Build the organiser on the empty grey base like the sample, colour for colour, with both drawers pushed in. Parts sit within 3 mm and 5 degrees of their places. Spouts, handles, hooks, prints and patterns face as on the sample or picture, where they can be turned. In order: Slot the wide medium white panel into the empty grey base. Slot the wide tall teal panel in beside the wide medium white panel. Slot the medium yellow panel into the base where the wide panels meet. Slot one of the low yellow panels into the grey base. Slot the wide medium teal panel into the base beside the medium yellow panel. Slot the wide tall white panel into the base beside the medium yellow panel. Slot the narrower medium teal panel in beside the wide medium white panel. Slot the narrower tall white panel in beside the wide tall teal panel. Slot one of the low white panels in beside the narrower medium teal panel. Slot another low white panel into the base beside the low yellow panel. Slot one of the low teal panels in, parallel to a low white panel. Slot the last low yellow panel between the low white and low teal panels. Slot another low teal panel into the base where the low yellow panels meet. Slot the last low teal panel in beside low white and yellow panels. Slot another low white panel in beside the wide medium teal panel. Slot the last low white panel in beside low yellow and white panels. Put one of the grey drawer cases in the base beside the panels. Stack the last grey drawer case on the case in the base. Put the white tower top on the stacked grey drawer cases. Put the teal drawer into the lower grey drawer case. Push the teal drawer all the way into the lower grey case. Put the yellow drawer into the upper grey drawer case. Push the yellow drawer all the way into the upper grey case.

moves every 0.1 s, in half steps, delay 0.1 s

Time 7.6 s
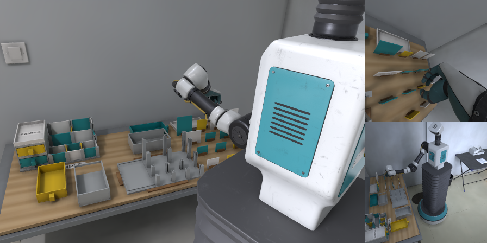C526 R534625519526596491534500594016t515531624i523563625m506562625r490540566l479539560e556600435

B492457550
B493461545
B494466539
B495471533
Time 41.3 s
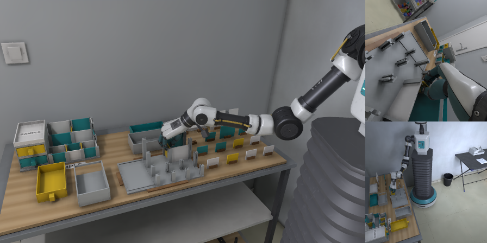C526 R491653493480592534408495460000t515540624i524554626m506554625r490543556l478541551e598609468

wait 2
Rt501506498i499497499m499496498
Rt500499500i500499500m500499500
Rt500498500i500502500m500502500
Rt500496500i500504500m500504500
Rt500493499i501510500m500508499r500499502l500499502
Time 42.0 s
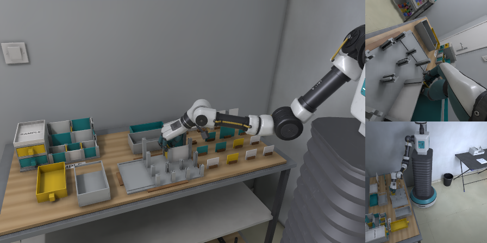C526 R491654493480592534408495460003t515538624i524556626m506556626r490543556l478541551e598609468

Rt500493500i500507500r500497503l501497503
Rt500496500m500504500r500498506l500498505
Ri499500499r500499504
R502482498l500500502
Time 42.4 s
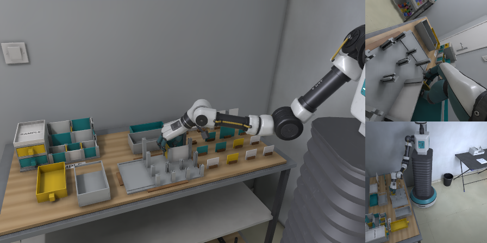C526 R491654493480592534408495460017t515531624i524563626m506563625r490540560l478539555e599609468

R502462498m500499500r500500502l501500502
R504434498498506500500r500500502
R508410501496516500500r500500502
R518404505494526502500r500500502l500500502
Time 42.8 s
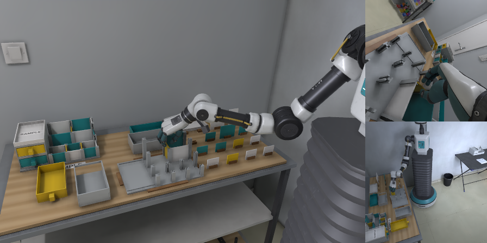C526 R491646493481592534408494462016t515531624i524562625m506562625r490540563l479539557e599609469

R529414510492532503500r500500502
R545436513490534503500r500500502
R557454520490536501500
R564474523490538501500
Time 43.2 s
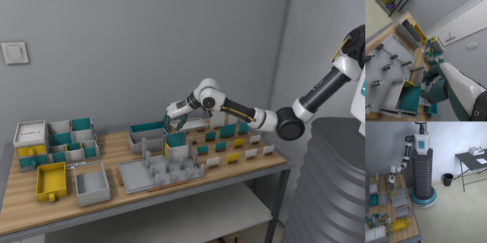C526 R498631495486594531402491483016t515531624i524563625m506562625r490540565l479539559e601610469

R568490525490540501500
R568502525490540503500
R570510525490538503500
R572516527490538501500
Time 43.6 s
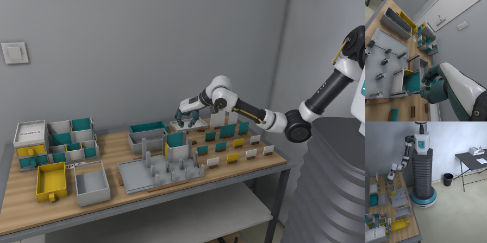C526 R511630500492596528401489510016t515531624i524563625m506562625r490540566l479539559e610613472

R572520527490540501500
R572524527490540501500
R572526527490540503500
R574526528490538501500
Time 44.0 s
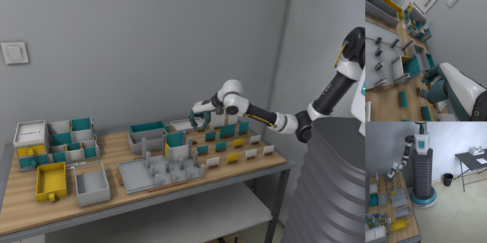C526 R525634506497598522407489536016t515531624i524563625m506562625r490540566l479539559e622616476

R576526530490538501500
R578528532490538501500
R578528532490540503500
R580528532490540503500
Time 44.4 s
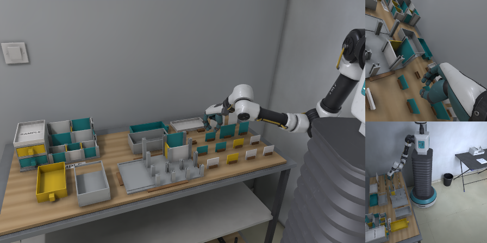C526 R540640512500599515420491559016t515531624i524563625m506562625r490540566l479539559e635616482

R582526532490540503500
R584526532490538501500
R586530534490538501500
R582530534490538501500
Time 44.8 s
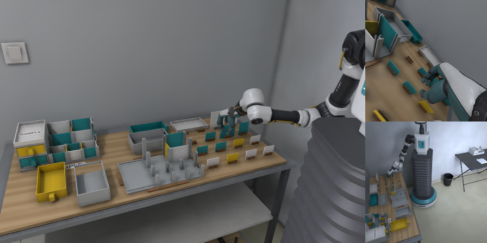C526 R556646518501600508438494578016t515531624i524563625m506562625r490540566l479539559e649611492

R582532534490536501500
R566528527492530501500
R549526520494522502500
R527518510496514502500
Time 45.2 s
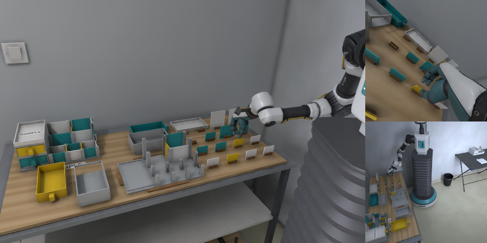C526 R570652524501600501457499590016t515531624i524563625m506562625r490540566l479539559e661602502

hold
hold
hold
hold
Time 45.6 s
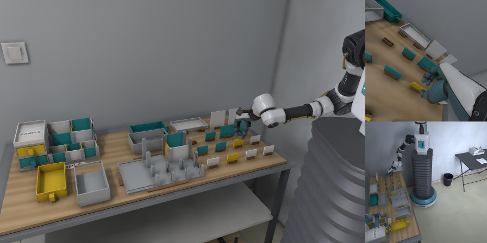C526 R573654525500600500460500592016t515531624i524563625m506562625r490540566l479539559e664599504

hold
hold
R496500500
hold
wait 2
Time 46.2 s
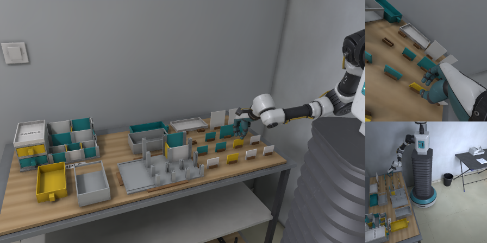C526 R572654526500600500460500592016t515531624i524563625m506562625r490540566l479539559e663599504

R496514498
R494528498t500505500i500497500m500495500
R494536498
R496530500502500500500i500497501m500495500
R498518500t500504500i500497501m500495500
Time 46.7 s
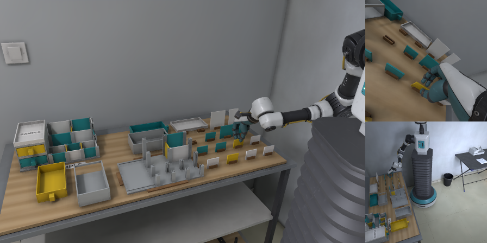C526 R572659526500600500460500592010t515535624i524560625m506559625r490540566l479539559e662603500

Rt500504500i500496500m500495500
Rt500504500i500494500m500495500
Rt500499500i500494500m500499500
Ri500494500
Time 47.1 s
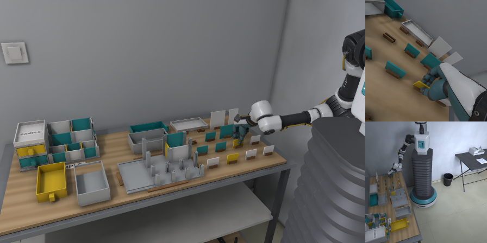C526 R572662526500600501460499592002t515538625i524556626m506554626r490540566l479539559e662604498

Rt500506498i499498499m500496498
Rt501514496i499497498m499494497r500500497l500501498
Rt502518494i498496497m499493496l501500497
Rm499493496r500500497l501501497
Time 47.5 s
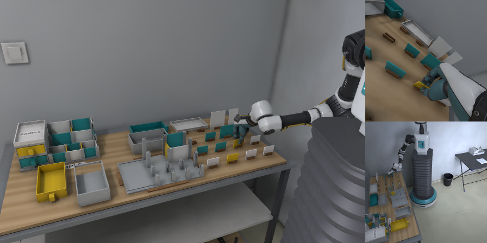C526 R572662526500600501460500592000t515538624i524554626m506553625r490540565l479539559e662604498

R498486496t502515495i499494497m500492496r500500497l501501498
R498466496t502514495l501500498
R496448498500498500500r500500497l500500498
R494440496500496500500
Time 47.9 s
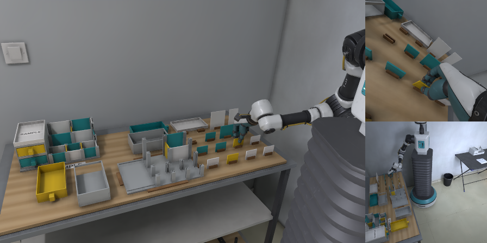C526 R572659526500600501460499592000t515540624i524554625m507553625r490540561l479540555e662603499

R485442485500488500500t501514495r500500497l500500498
R470450470500478500500
R455458457500468500500r499501498l500501498
R444466446500462500500
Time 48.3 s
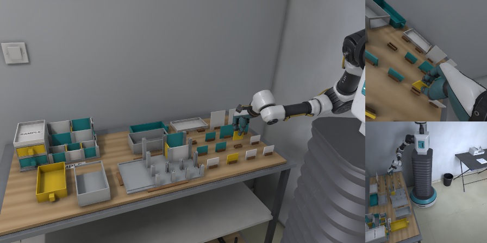C526 R569649523500600501454499589000t515540624i524554625m507553625r491540558l479540553e662599506

R438472441500458502500
R438476441500458502500r500501499l500501499
R438478441500458502500
R438480441500458502500
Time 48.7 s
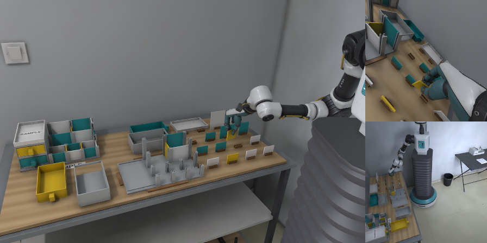C526 R558643513499600501432499573000t515540624i524554625m507553625r490541557l478541552e656606498

R436482441502458502500m499491496r500501499
R438484443502458502500
R438484443500458502500
R438484443500456500500
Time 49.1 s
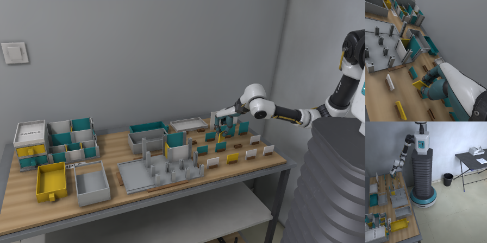C526 R546640502498600501414498552000t515539624i524554625m507553626r490542556l478542551e646613487

R438484443500458500500
R438484443500458502500
R438484445500458502500
R438486445502458502500
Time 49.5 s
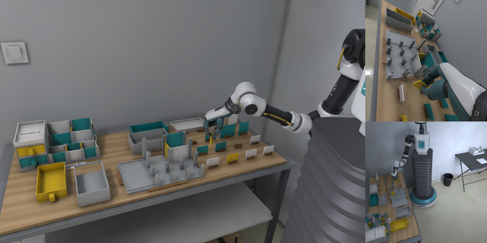C526 R535638491498600500403498526000t516539624i524554625m508553626r490542556l478542551e634617479

R438488445502458502500
R440492445500458502500
R440496445500458502500
R440504447500458502500
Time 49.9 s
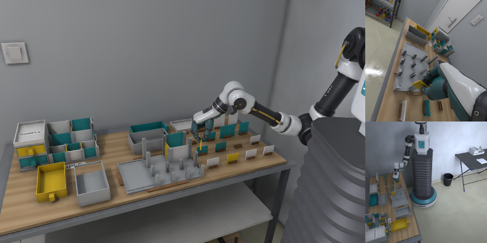C526 R522636481496600500400496497000t516539624i524554625m508553626r490542556l478542551e622617472

R444516450500460502500
R449530456500462502500
R464540467500470502500
R479542480500478502500
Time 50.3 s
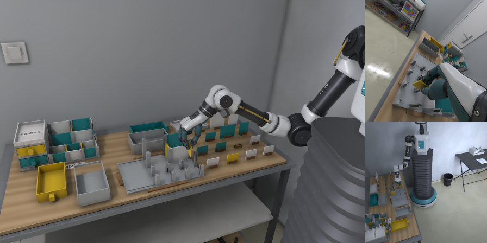C526 R511639472496600499404496471000t516539624i524554625m508553626r490542556l478542551e610614467

R493532491500488500500
R498514496500494500500
Ri498495498m498490495r500501500
R502496498
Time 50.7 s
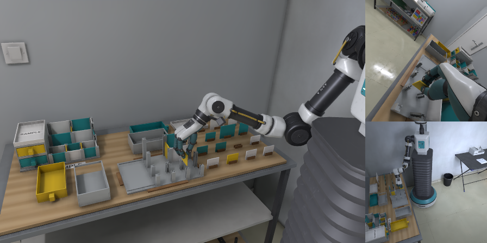C526 R508646469496600498408496461000t516539624i524554625m508553626r490542556l478542551e608613467

hold
hold
hold
R502496498
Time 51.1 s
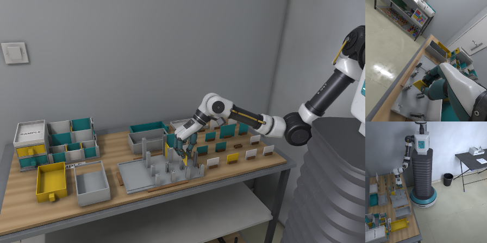C526 R508646469496600498408496460000t516539624i523555625m507552625r490543556l478542551e608614467

R504496498
hold
hold
R502496498
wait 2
R502496498502496500500
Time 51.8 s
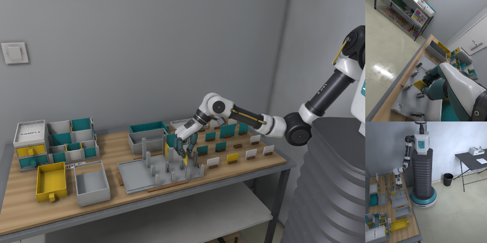C526 R509646469496600498408496461000t516539624i523555625m507552625r490543556l478542551e608614467

R502498498504490502500
R502498496506486502500
R504498496506484502500
R504498496506486502500
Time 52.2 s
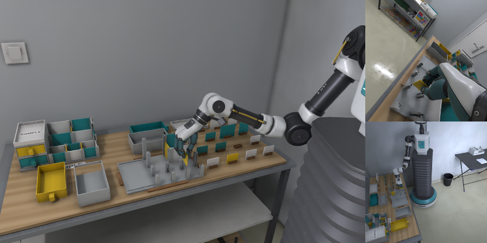C526 R509646469495600500411496456000t516539624i523555625m507552625r490543556l478542551e608614467

R504498498504490502500
R502498498502494500500
hold
hold
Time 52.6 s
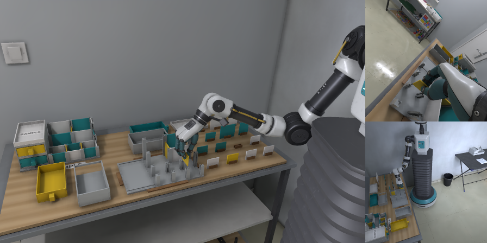C526 R509646469494600503414496449000t516539624i523555625m507552625r490543556l478542551e608613467

hold
R502504500
R502510500
R502514500
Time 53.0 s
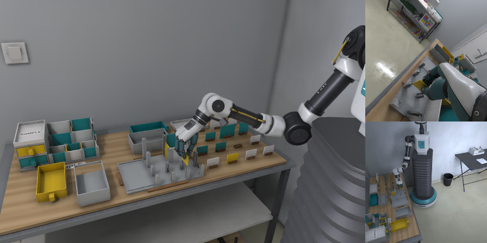C526 R509647469494600503414496449000t516539624i523555625m507552625r490543556l478542551e608613468

R500512498t500514495
hold
hold
hold
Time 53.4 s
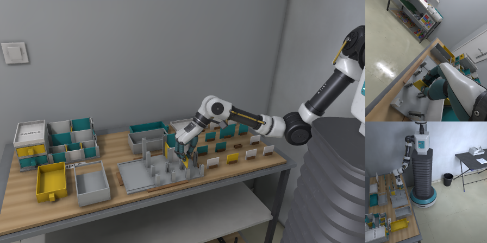C526 R509649469494600503414496449000t516539624i523555625m507552625r490543556l478542551e608613467

R502488498
R502480498
R502480498
hold
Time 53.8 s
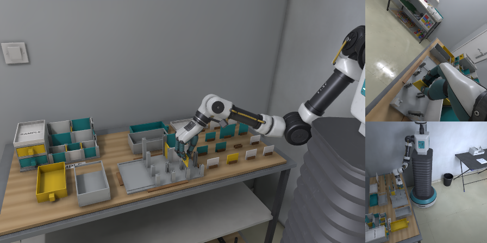C526 R509647470494600503414496449000t516539624i523555625m507552625r490543556l478542551e608613467

hold
hold
R500502498
R500506496502498500500
R500510496
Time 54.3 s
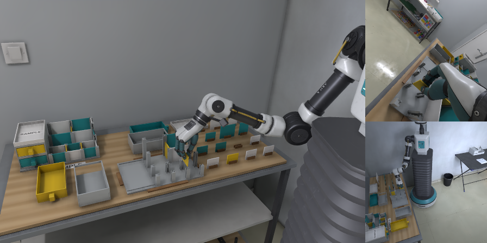C526 R509647470494600503414496449000t516539624i523555625m507552625r490543556l478542551e608613468

R500508496t499514495i500495499
R502504498
R502500498
hold
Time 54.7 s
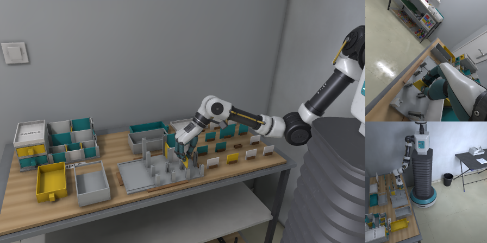C526 R509649469494600503415497448000t516540624i524555626m507552625r490543556l478542551e608613467

hold
hold
R502514498
R502530500
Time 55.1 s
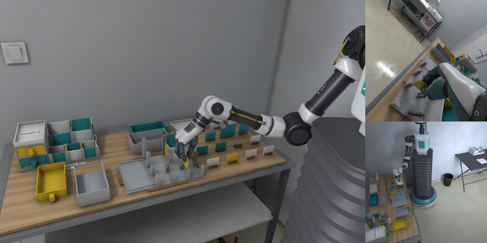C526 R509649469494600503415496448000t516539624i524555626m507552625r490543556l478542551e608613467

R502544500
R500542500
R502532498
R502522496
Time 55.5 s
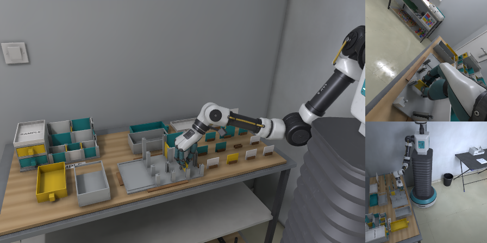C526 R509657470494600503415497448000t515539624i524555626m507552625r490543556l478542551e608614467

hold
hold
hold
Rt499510496i499496498m499493496
Rt500504499i500499500m500498499
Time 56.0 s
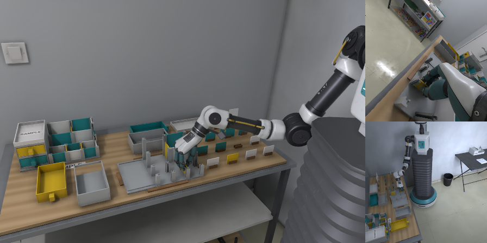C526 R509660469494600503415497448000t515539624i524555626m506552625r490543556l478542551e609614466

Rt500499500i500501500m500501500
Rt500497500i500503500m500503500
Rt500495500i500505500m500505500
Rt500492500i500508500m500510500r500498503l500499501
Rt500495500i499505500m500507500r500497504l501498505
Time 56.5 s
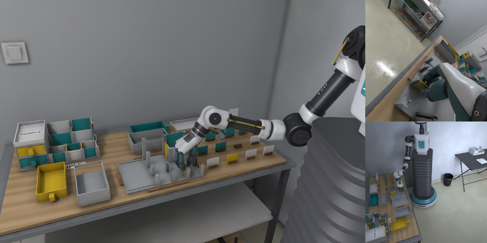C526 R509660469494600503415497448008t515535624i525559626m507557626r490543556l478542551e609614466

Rr500498507l500499504
Rl500499503
Rr500499503l500500502
R502492500r500500502
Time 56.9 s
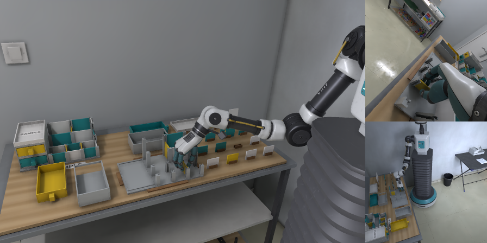C526 R509660469494600503415497448017t515531624i524563626m506562626r490540563l478540556e609614466

R502472498r500500502l500500502
R502448500500502500500
R506426506498512500500r500500502l500500502
R513418515496524500500
